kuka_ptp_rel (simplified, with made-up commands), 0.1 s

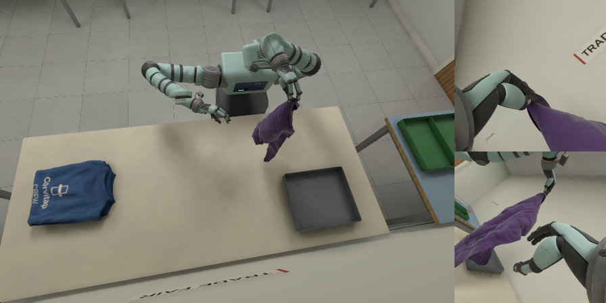R joints 135 119 -93 130 164 -24 -36, 463 -206 335, 46 61 -65, 39 52 76, 53, tips 13 7 105, 18 72 106, 3 72 105. L joints 158 30 -69 58 90 -124 103, 556 -1 586, 68 20 -71, -68 -20 -71, 0, tips 11 -47 99, 17 -36 101, 0 -48 105. Torso joints 115. Base. Camera 980 -313 1202, -39 11 -92, 13 99 6

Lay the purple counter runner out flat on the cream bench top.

R: GRIP(52.9)
L: PTP_REL {A1 0.15, A2 -0.57, A3 -0.29, A4 -0.89, A5 -0.08, A6 -0.42, A7 0.32}
